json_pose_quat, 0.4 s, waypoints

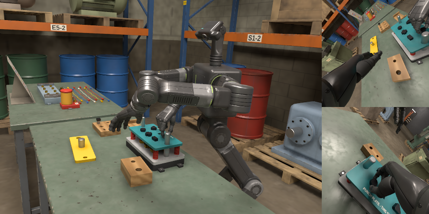R 280 191 122, 0 0 -100, 82 58 0, 11, tips 16 29 124, 16 65 125, 6 45 63, -10 43 56, -22 41 51. L 460 430 217, 0 0 -100, -50 87 0, 23, tips 69 -88 86, 31 -122 114, 6 -130 121, -20 -123 115, -44 -104 100. Base. Camera 531 1344 589, -18 -95 -27, -98 17 5
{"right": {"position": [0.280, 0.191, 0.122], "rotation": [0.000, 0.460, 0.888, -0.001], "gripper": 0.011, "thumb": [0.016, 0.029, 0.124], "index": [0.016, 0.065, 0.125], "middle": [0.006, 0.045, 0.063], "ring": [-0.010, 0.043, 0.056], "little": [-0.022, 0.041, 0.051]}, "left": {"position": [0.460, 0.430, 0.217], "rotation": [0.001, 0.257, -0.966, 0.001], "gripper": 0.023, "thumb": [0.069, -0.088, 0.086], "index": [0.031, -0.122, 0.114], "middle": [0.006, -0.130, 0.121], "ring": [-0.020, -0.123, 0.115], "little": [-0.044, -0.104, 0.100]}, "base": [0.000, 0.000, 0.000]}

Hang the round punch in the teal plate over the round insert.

{"right": {"position": [0.280, 0.191, 0.119], "rotation": [0.001, 0.460, 0.888, -0.001], "gripper": 0.009, "thumb": [0.015, 0.029, 0.124], "index": [0.015, 0.065, 0.125], "little": [-0.021, 0.041, 0.051]}, "left": {"thumb": [0.069, -0.088, 0.087], "index": [0.031, -0.122, 0.115], "little": [-0.044, -0.103, 0.100]}}
